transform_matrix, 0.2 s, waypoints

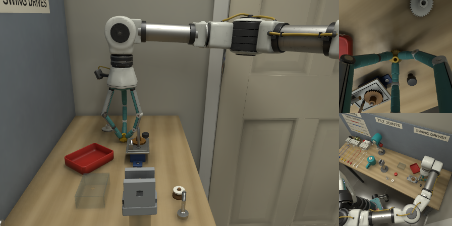R 667 -67 26, 0 0 -100, -35 -94 0, 11, tips 0 -12 199, 10 6 200, -11 6 200. Base. Camera 174 432 361, 52 -78 -36, -82 -56 3
matrix: 0.937 -0.351 0.003 0.667 -0.351 -0.937 0.002 -0.067 0.002 -0.003 -1.000 0.026; gripper: 0.011; thumb: 0.000 -0.012 0.199; index: 0.010 0.006 0.200; middle: -0.011 0.006 0.200
base: 0.000 0.000 0.000

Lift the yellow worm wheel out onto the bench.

matrix: 0.936 -0.352 0.001 0.667 -0.352 -0.936 -0.004 -0.068 0.002 0.003 -1.000 0.025; gripper: 0.026; thumb: 0.000 -0.019 0.199; index: 0.018 0.010 0.200; middle: -0.018 0.010 0.200
